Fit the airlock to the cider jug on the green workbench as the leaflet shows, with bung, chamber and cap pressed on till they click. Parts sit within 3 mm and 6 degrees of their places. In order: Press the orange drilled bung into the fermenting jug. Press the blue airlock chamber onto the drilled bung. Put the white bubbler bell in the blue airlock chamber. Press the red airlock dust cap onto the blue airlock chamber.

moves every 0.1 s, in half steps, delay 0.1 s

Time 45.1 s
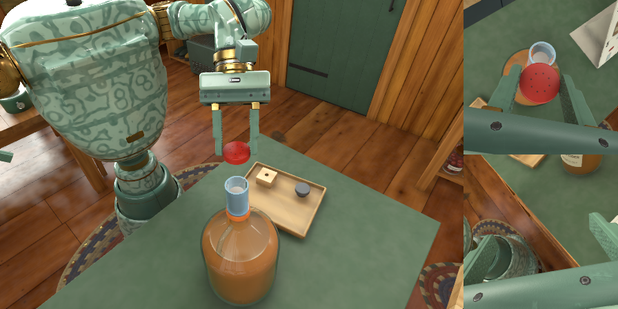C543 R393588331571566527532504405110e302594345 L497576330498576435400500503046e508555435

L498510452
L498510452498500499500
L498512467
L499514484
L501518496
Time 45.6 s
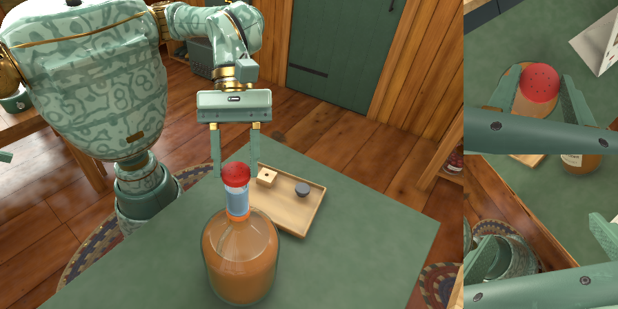C543 R392588331571566527531505405110e302594345 L496578319497576435400500504046e501556425

L500518500
L498518501
L498518501
L501512502
hold
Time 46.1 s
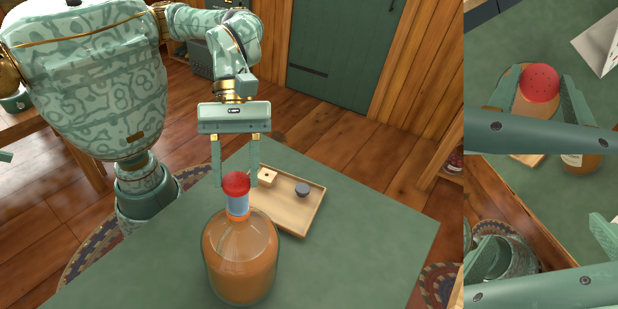C543 R393588331571566527532505405110e302594345 L496583318498575434400500504046e501558425

hold
L500508500
L500516500502500499500
L500520500
L500524500
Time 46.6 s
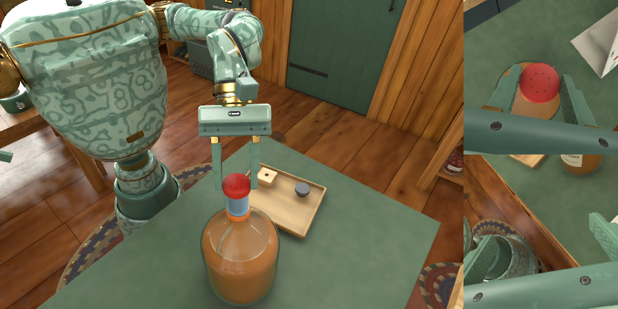C543 R392587331571566527532504405110e302594345 L496584318498575434400500504046e501559425

L500524500
hold
hold
L500518500
L498512501502500501508
hold
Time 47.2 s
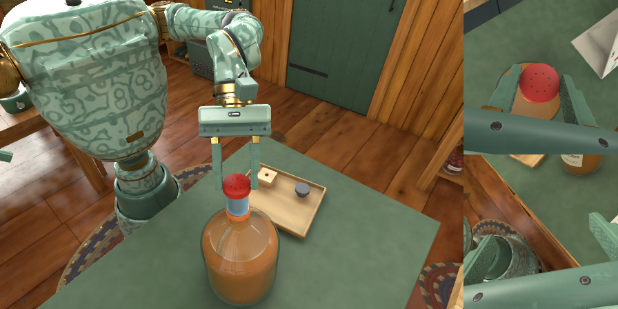C543 R392588331571566527532504405110e302594345 L496584318498575434400501504046e502560425

hold
L498508501
L498504501
L499502502
L497498503
hold
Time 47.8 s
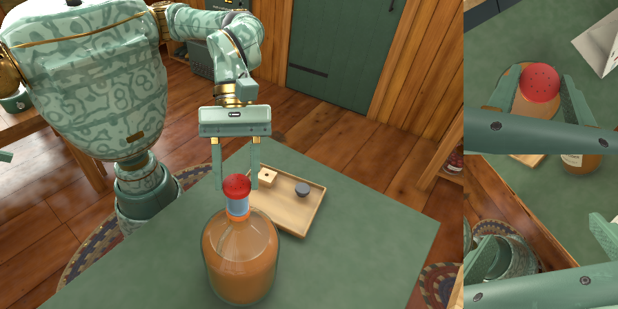C543 R393588331571566527532505405110e302594345 L496584318498575434400500503046e502559425

hold
hold
L499498502500500500524
hold
hold
hold
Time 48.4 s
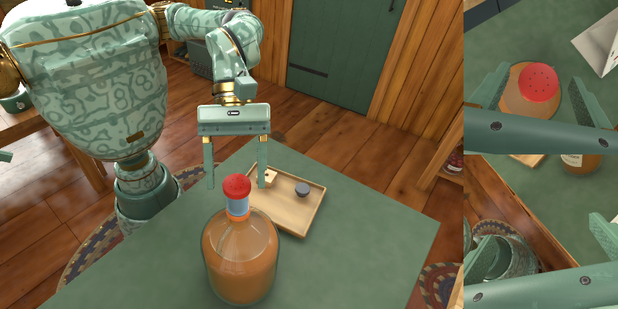C543 R392587331571566527532504405110e302594345 L496583318498576434400500503070e502559425

hold
hold
hold
L499482511
L501460523500500500505
L501440544498500501500
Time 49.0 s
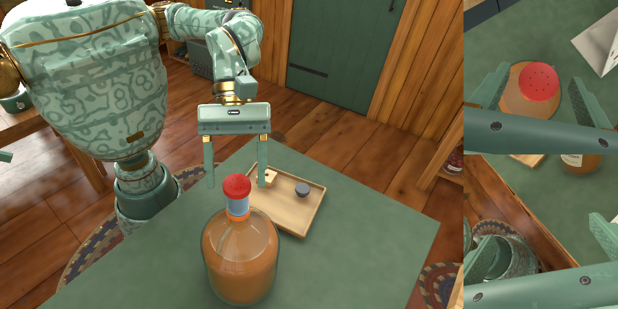C543 R393588331571566527532505405110e302594345 L496582319498576435400500503070e502558426

L502430562496500501514
L502432575496500501500
L502442577496502501504
L501456560496502501500
L500472542496500501500
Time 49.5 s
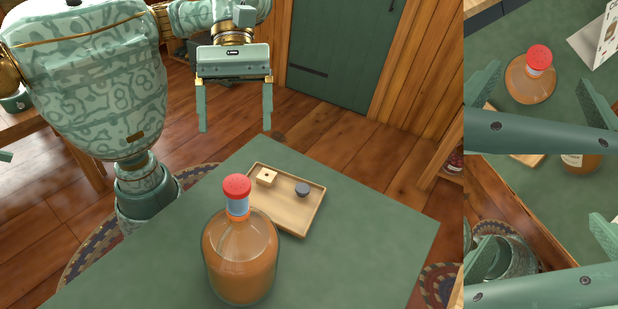C543 R393587331571566527532505405110e302594345 L497565335498573432400500504090e510550440

L498488521
hold
hold
hold
hold
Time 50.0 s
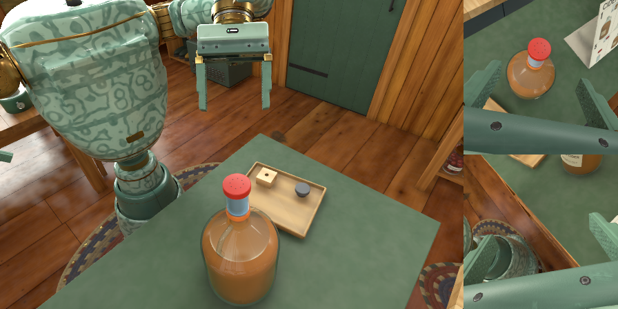C543 R393588331571566527532505405110e302594345 L497561340498572430400500503090e513549445

hold
hold
hold
hold
hold
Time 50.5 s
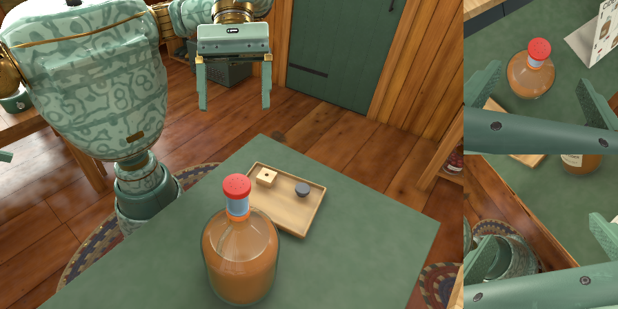C543 R393588331571566527532505405110e302594345 L497561340498572431400500503090e513549445

hold
hold
hold
hold
hold
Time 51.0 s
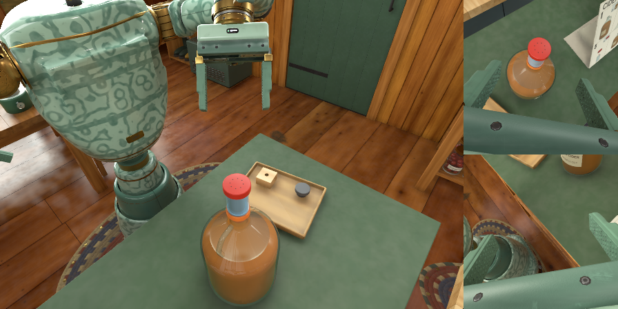C543 R393588331571566527532505405110e302594345 L497561340498572431400500503090e513549445

done
